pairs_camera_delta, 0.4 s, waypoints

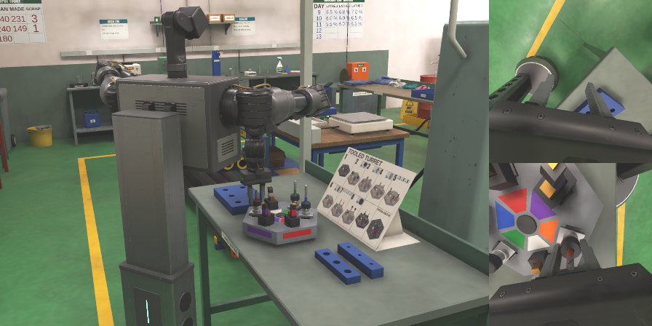R 46 144 1824, 3 96 27, -94 12 -32, 34. L -345 -53 2135, 2 96 27, 71 -21 67, 58. Base. Camera 751, -2 -96 -27

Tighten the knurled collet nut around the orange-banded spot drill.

R: position x=+0 y=+0 z=+0 rotation rx=+0.5 ry=-0.1 rz=+0.1 grip=+11 | L: position x=+0 y=+0 z=+0 | base forward=+0 left=+0 turn_left=+0.0
